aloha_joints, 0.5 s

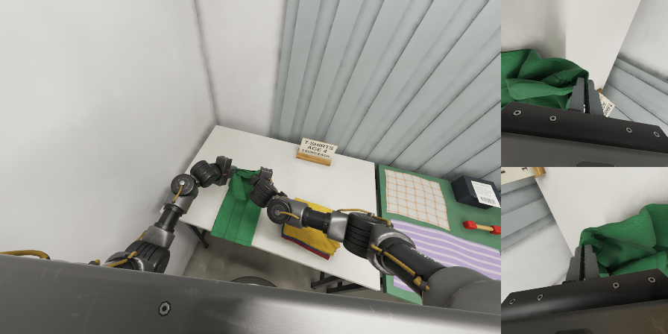R joints 37 7 -85 78 29 -66 -21, 587 4 124, 76 3 -65, -64 19 -74, 4. L joints 13 6 -11 87 -29 -48 -66, 611 136 124, 64 -33 -69, 67 -20 71, 4. Torso joints 915. Base. Head 6 54. Camera 125 8 821, 58 6 -81, 10 -99 0
[0.231, 0.109, -0.199, 1.515, -0.504, -0.845, -1.149, 0.04, 0.652, 0.116, -1.479, 1.369, 0.502, -1.157, -0.371, 0.03, 0.915, 0.000, 0.000, 0.000, 0.104, 0.942]

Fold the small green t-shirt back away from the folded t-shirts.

[0.225, 0.110, -0.199, 1.529, -0.505, -0.849, -1.147, 0.04, 0.656, 0.119, -1.493, 1.379, 0.518, -1.166, -0.372, 0.04, 0.915, 0.053, 0.000, -0.019, 0.103, 0.942]
